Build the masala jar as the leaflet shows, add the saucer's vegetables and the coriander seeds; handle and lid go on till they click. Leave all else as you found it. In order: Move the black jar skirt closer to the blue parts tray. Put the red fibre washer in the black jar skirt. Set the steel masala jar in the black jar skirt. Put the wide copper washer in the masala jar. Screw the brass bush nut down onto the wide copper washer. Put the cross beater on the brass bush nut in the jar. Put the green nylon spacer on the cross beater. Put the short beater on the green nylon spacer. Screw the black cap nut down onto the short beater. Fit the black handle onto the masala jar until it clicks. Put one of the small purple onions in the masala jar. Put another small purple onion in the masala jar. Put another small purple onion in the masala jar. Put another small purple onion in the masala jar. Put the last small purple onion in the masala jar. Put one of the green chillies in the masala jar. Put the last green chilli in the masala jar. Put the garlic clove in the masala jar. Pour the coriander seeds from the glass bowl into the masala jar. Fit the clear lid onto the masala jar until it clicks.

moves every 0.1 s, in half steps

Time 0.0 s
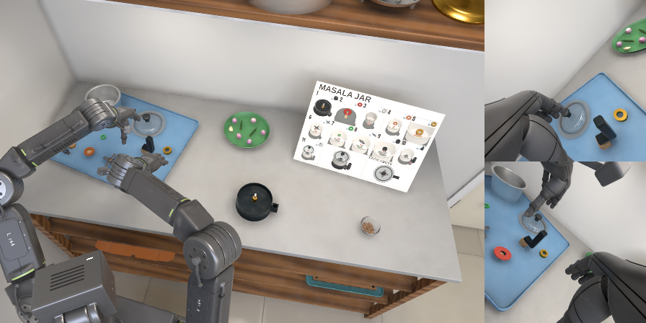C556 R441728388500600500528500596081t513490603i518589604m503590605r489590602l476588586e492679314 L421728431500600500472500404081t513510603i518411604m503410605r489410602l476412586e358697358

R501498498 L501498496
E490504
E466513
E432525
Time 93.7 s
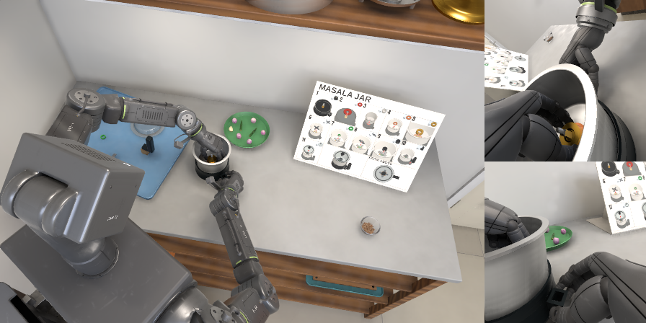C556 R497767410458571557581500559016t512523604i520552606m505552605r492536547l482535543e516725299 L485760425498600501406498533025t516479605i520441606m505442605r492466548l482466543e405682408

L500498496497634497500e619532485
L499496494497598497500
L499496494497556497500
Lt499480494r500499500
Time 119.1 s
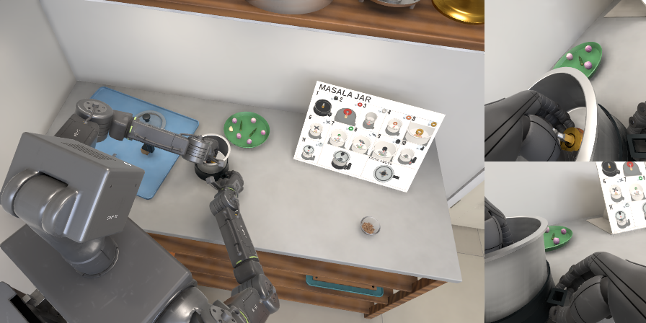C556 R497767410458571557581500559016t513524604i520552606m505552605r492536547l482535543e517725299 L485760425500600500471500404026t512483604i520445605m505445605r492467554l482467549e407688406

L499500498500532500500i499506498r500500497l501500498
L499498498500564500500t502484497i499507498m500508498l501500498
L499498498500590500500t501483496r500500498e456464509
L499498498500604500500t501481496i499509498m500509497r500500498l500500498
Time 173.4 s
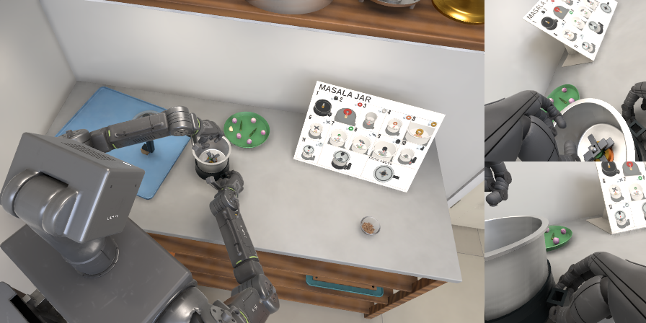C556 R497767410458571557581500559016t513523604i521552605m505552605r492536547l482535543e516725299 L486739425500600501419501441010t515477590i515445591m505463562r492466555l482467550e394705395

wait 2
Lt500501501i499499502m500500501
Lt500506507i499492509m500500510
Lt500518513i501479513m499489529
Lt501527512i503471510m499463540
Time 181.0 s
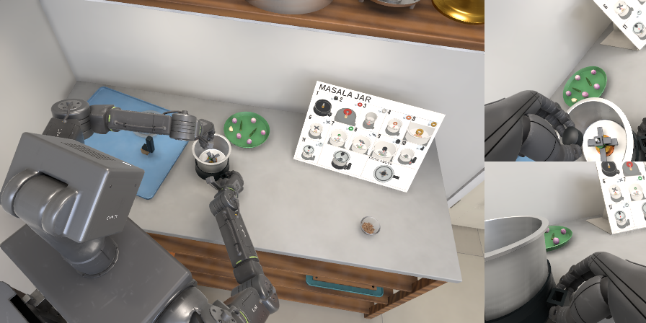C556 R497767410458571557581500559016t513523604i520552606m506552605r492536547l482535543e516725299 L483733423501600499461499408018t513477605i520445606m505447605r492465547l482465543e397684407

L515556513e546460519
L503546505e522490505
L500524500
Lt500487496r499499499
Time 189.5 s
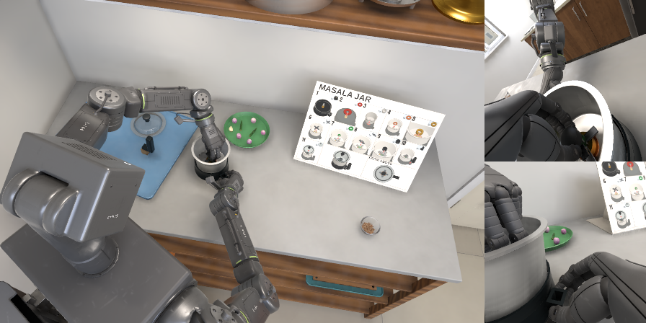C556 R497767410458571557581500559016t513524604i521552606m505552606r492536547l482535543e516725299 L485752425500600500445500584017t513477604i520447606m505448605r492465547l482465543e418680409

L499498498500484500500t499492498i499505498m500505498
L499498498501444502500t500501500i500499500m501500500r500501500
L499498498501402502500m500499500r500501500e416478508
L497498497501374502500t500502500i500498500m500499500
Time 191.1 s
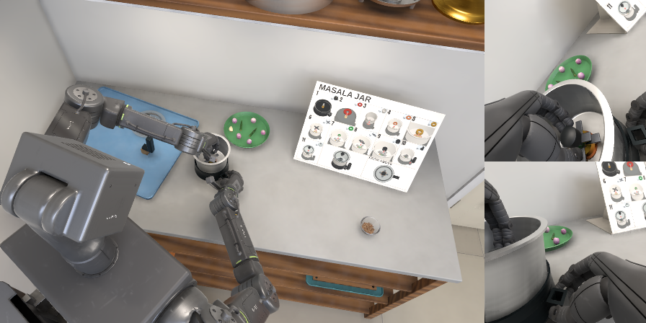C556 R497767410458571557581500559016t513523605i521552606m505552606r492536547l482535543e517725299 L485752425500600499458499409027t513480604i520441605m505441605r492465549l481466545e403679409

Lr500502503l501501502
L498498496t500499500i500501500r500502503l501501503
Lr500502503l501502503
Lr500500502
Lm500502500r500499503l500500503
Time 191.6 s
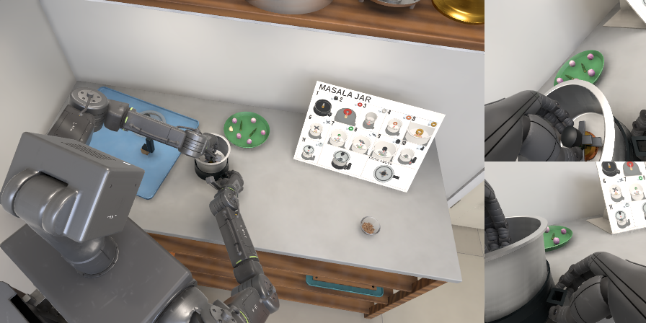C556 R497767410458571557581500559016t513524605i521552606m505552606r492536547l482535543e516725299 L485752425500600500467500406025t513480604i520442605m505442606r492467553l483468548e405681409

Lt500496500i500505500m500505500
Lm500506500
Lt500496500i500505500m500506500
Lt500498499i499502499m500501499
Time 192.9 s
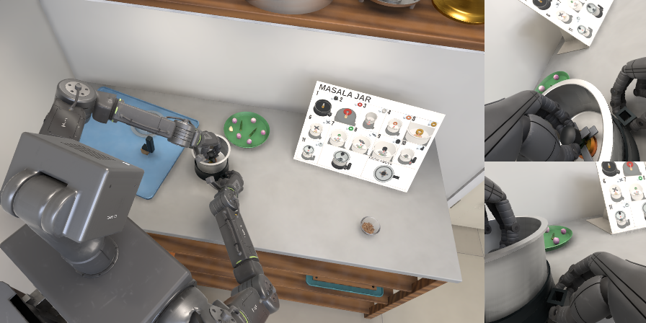C556 R497767410458571557581500559016t513523605i521552605m505552606r492536547l482535543e517725299 L485753424498600499417497445018t513475604i520445605m505446605r492466550l483467546e399675410

L500498496500614496500
L500498500502588495500e527450510
L501496502502574495500m500511496r499499498l500499499
L501498502501570497500
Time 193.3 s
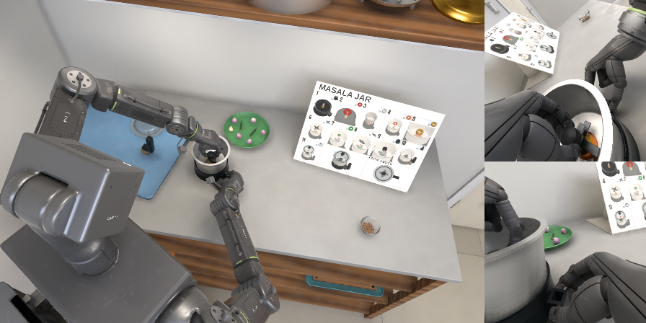C556 R497767410458571557581500559016t512523605i521551605m505552606r492536547l482535543e517725299 L485752424499600500400499492018t513476604i520445605m505446605r492466548l482467544e401666411

L501498502500586500500
L500498500499606498500
L500498496497626497500t500482494m499508496r500499499l500499499
L500498496497642497500e594556490
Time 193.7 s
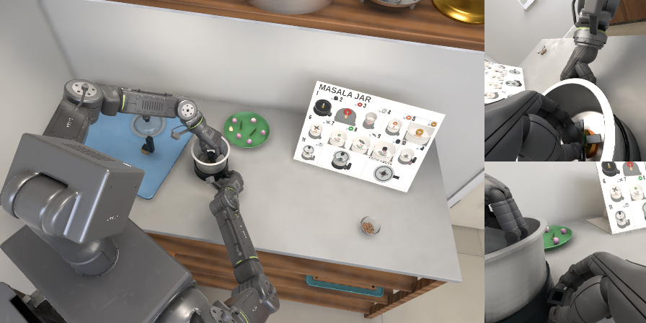C556 R497767410458571557581500559016t512523605i521551605m505552606r492536547l482535543e517725299 L485752425498600501412498547017t515475604i520444606m505447605r491465547l482466543e404675410

L499498494496632495500
L499496494497592497500t498483494i499513496m500508497r500499500
hold
Lt499485496i499511497m500507498
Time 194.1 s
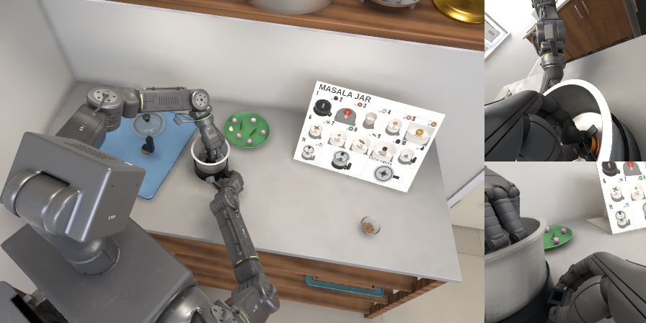C556 R497767410458571557581500559016t513523605i521551605m505552606r492536547l482535543e516725299 L485752425500600500444500583017t512475604i521445605m505446605r492464547l482465543e416680409

Lt500489497i498509498m500506498
Lt501486496i498509497m500508497
Lt501484495i498510497
L501498497500498500500t501491497i499506498m500505498
L501498497500494500500t500499500i500501500m500501500
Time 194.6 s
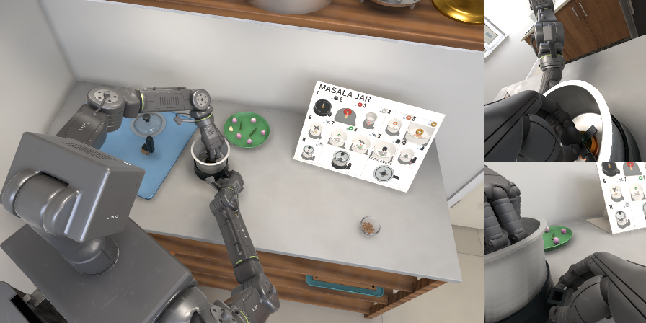C556 R497767410458571557581500559016t513523605i521551605m505552606r492536547l482535543e516725299 L485752425500600500445500584018t512476604i520445605m505446605r492464547l482465543e417680409

Rt503519494 L499498498500472500500t500501500i500499500m500499500
L499498498501426502500t500501500i500498500m500498500e435482508
L499498498501388502500t500502500i500498500m500498500
L498498496502370499500i500498500m500498500
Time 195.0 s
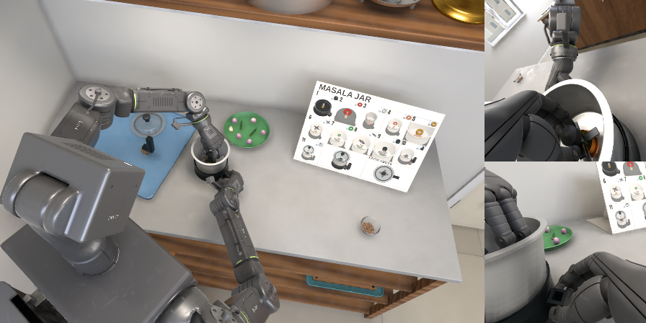C556 R497767410458571557581500559016t513523605i521551605m505552606r492536547l482535543e517725299 L485753425498600500423498563022t512478604i520442606m505444606r492464547l482465543e410678410

L500496496501368497500e431442508
L501496493500386496500
L503494492499406494500
L500494491497424495500m500499500r500501501l500500501
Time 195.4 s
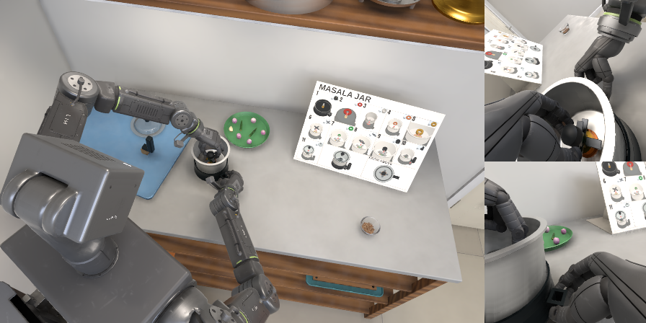C556 R497767410458571557581500559016t513523605i521551605m505552606r492536547l482535543e517725299 L484753425498600501400498503025t512479604i520441606m505442606r492464547l482465543e402668411

L502494490497432495500r500500503l501502502
L500496491498426496500i500501500r500501503l500502504
L502498495499402498500m501500500r500501506l500501503
L503496501504372498500l500500502
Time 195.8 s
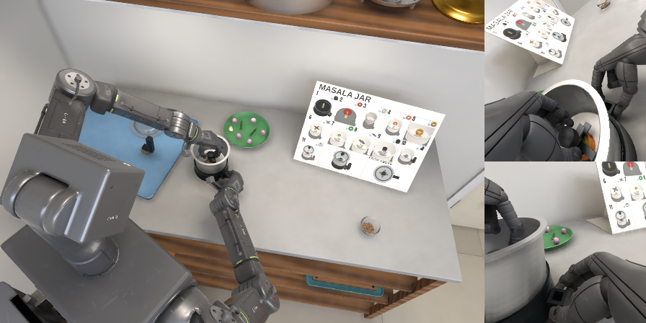C556 R497767410458571557581500559016t513523605i521551605m505552606r492536547l482535543e517725299 L484753424498600498405498470025t512479604i520441606m505442606r492465550l482467546e399669411

L503494505505350497500r500501504l501500501e528570489
L503492505507350497500m500501499l500500501
L501492502507390497500l500500502
Lr500500501l500500502
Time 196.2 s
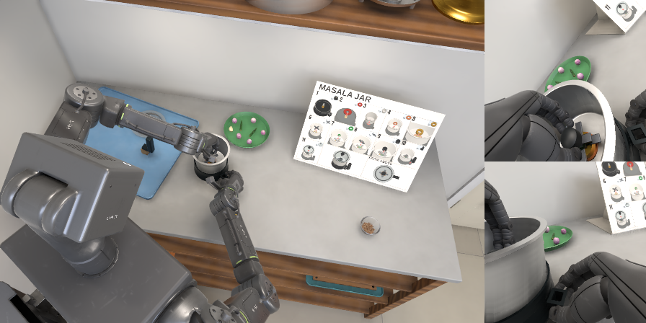C556 R497767410458571557581500559016t513523605i521551605m505552606r492536547l482535543e517725299 L485752425500600499457499410025t512480604i520442606m505442605r492466555l482467548e404679409

Lt501500500
hold
Lt501499500l500500501
Rt504519494
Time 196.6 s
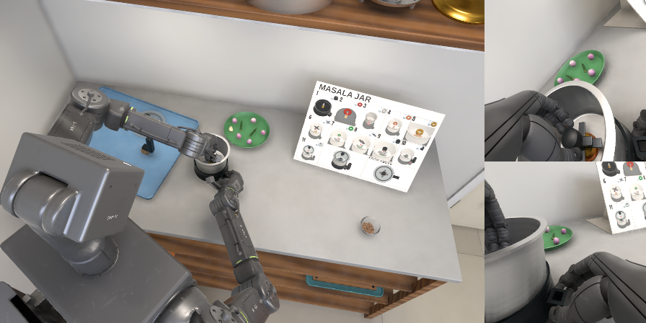C556 R497767410458571557581500559016t513523605i521551605m505552606r492536547l482535543e517725299 L485752425500600500467500405026t512480604i520442606m505442605r492466555l482467549e406680409

Lt500497500i500504500m500503500
Lt501500500i500506500m500504500
Lt500501500i500506499m500504500
Lt500501500i500506499m500504500
Li499501499m500504500
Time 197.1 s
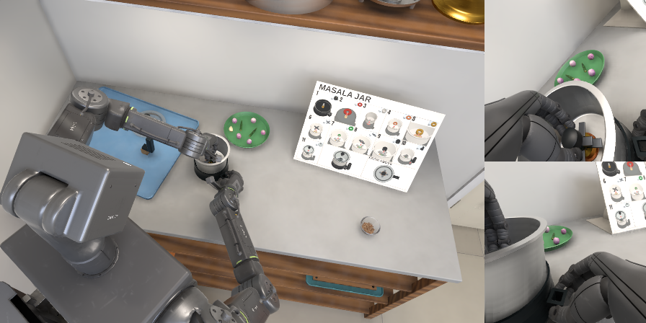C556 R497767410458571557581500559016t513523605i521551605m505552606r492536547l482535543e517725299 L485752425500600500467500405022t512480604i521446606m505446605r492466555l482467550e406680409

Lm500502500
Lt501491499i499504499m500503499
Lt501484496i499508498m500506497r500500497l501500498
L501498497500510500500
L501500497500554500500t501485496i498510498m499508497
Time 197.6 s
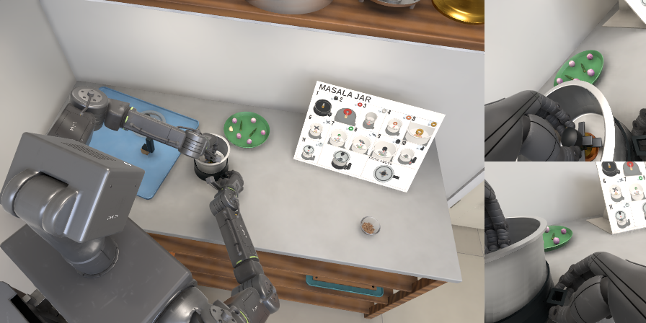C556 R497767410458571557581500559016t513523605i521551605m505552606r492536547l482535543e517725299 L485752425500600500465500406018t512478604i520447605m506447605r492466553l482467548e406680409

L501500497498600501500r500500498l501500498e452466505
L500500496498636501500t502486496r500500498
L499500494497646499500t502482495i499511496m500508497r500500498l500500498e476430511
L498498496498628496500t502481494i498512495m500509496r500500498l500500498
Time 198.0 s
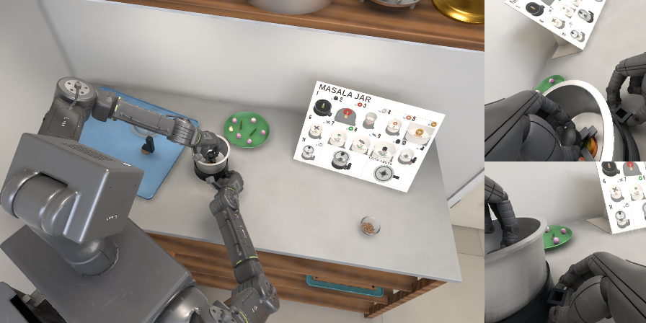C556 R497767410458571557581500559016t513523605i521551605m505552606r492536547l482535543e517725299 L485753424498600499418497442017t512477604i520447606m504448605r492466551l483467546e399673410

L499498498500602496500t502480494i498513495r500500498e527430512
L499496503502580495500t504481494m500511496r500500498l500500498e523462507
L499496503503568497500r500499498l500499498
L499498503501570497500
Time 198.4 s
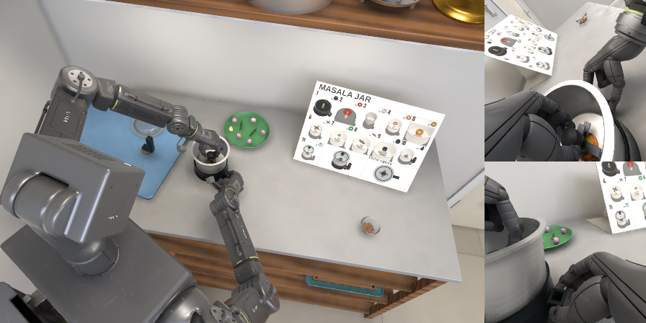C556 R497767410458571557581500559016t513523605i521551605m505553606r492536547l482535543e517725299 L485752424499600500400499495017t514477604i520447606m504449605r492466548l482466544e402666411

L500498500499588498500
L500498500499608498500t499480493m501508496r499499499l500499499
L499498498498628496500
L499498498497644497500e601550489
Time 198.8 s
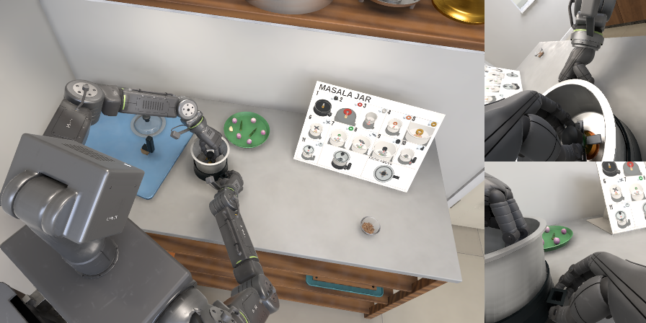C556 R497767410458571557581500559016t513523605i521551605m505553606r492536547l482535543e517725299 L485753425498600501414498550017t515477604i521446606m505448605r491465547l482465543e404676410

L500496496496624495500t497481494i497515495r500499499
L500496496497584497500
L500496496
hold
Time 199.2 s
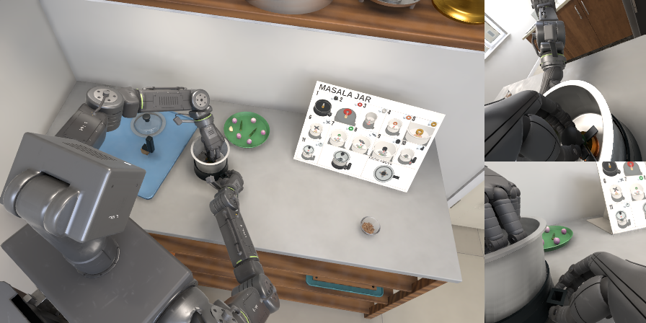C556 R497767410458571557581500559016t513523605i521551605m505553606r492536547l482535543e517725299 L485752425500600500444500583017t513477604i520447606m506447605r491464547l482465543e416680409

hold
hold
Lt501482494i498513495
L501498497500496500500t500491498i499506498m500504498
L499498498500484500500t500501500i500499500m500500501
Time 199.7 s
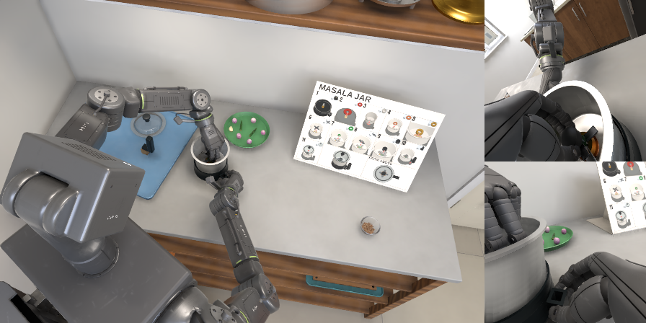C556 R497767410458571557581500559016t513523605i521551605m505553606r492536547l482535543e517725299 L485752424500600500445500584018t512477604i520447606m506447605r492464547l482465543e417680409

L499498498501444502500m500499500
L499498498501402502500t500502500i499499500m500499500e417478507
L498498496500376500500t500502500i499498500m500498499
L498496496501368497500t500503500i500498500m500498500e420448508
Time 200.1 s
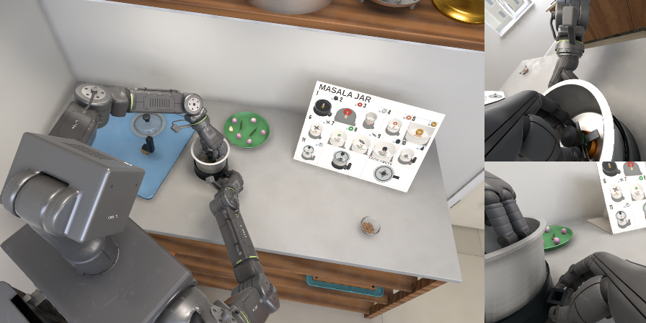C556 R497767410458571557581500559016t513523605i521551605m505553606r492536547l482535543e517725299 L485753425498600501417498555023t512479604i520444606m506444605r492464547l482465543e407677410

L499494494500378496500t500501500m500498500
L501494493500398496500m500499500
L500494491497416495500i499500499e499440507
L499496489497428495500e492476502
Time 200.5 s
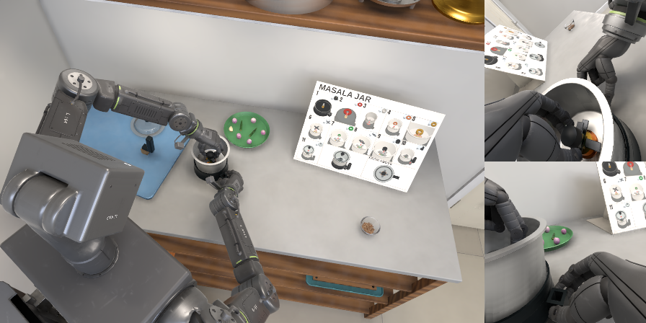C556 R497767410458571557581500559016t513523605i521551605m505553606r492536547l482535543e517725299 L484753425498600501400498497025t512481604i520442606m506443605r492464547l482465543e402667411

L499496489498430496500i500499500m500499500r500501503l500500502e478518495
L501496493499412498500
L502496499502382499500r500501503l500500502
L502496504504356498500
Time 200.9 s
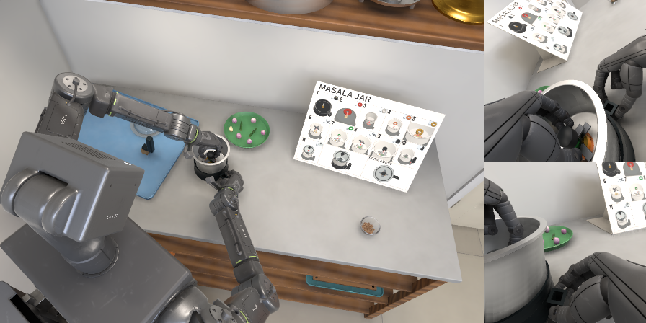C556 R497767410458571557581500559016t513523605i521551605m505553606r492536547l482535543e517725299 L484753423498600498407498462027t512480604i520441606m506440606r492465549l482465544e398672410

L503494505505344497500m500502499r500500501l500500501e549566491
L501492502507372497500m499503499r500500501
L502494499505420497500t501499500r500500502l500500501
Lm499500500r500501502l500500501
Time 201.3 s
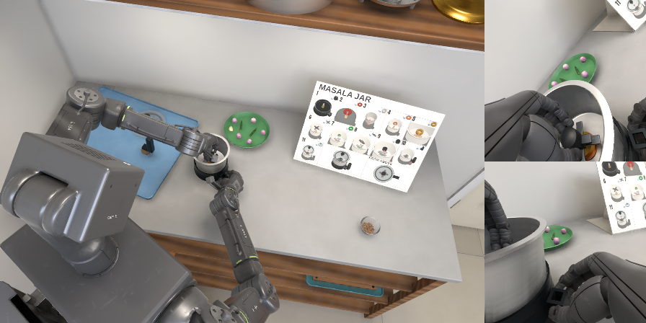C556 R497767410458571557581500559016t513523605i521551605m505553606r492536547l482535543e517725299 L484752424500600499462499407026t512480604i520441606m505443605r492465551l481465545e404680409

Lm500499500r500501503l501502503
Rm500491496
hold
Li500503499r500500502l500500502
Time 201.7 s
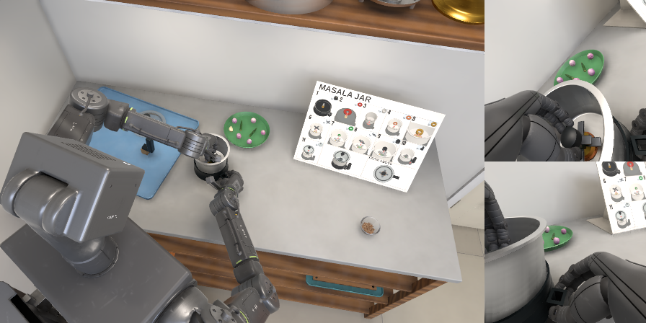C556 R497767410458571557581500559016t513523605i521551605m506552606r492536547l482535543e517725299 L484752424500600500467500405026t512480604i520441606m505442605r492466554l482467548e405681409

Lt500496500i500507499m500504500l500500502
hold
Lt500496500m500504500
Lt500501500i499499500m500504500
Lt500495499i499503499m500501499
Lt501487496i499507498m500505498r500500498l500500498
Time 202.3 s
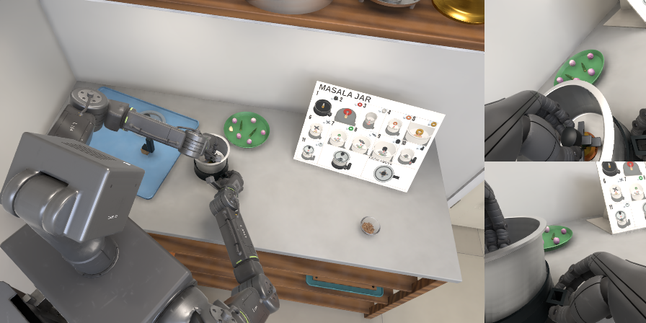C556 R497767410458571557581500559016t513523605i521551605m506552606r492536547l482535543e517725299 L484752424500600500467500405020t512478604i520445605m505445605r492466555l482467550e405681409

Lt502482495i499510497m500507497l501500498
Lt501486496i499508498m500506498r500500497
L501498497500534500500t501486496i498508498l501500498
L501498497500584500500r500500498
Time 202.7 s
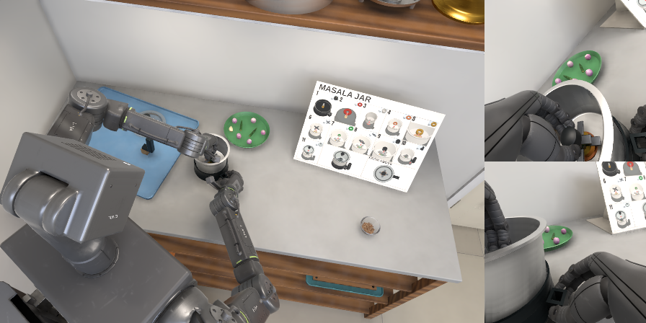C556 R497767410458571557581500559016t513523605i521551605m506552606r492536547l482535543e517725299 L484752424500600499460499408018t513476604i520446605m505446605r492466553l483467547e405681409

L500498496500626500500r500500498l500500498e445454505
L497500495500648500500t501485495i499509497m500506497r500500498l500500498
L497498495499638498500t502482494i499511497m500508497r500500498
L498498496500612496500t502481494i499512496m500510496r500500498l500500498
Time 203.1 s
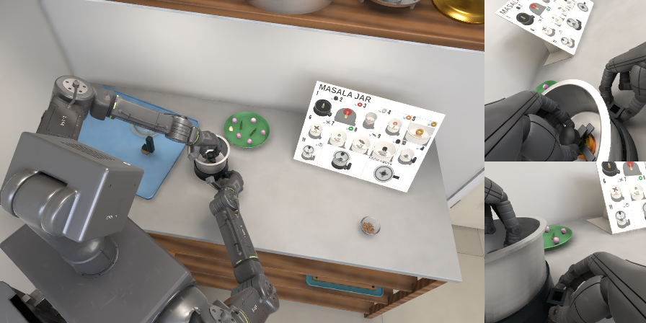C556 R497767410458571557581500559016t513523605i521551605m506552606r492536547l482535543e517725299 L484753424498600499408497460018t511475604i520445605m505444605r492467550l482467545e398672410

L500496500500586496500t503482494r500500498
L501496502503572497500t504482494r500499498l500499498e525478506
L502496504501566497500
L503496501502582499500e495572489
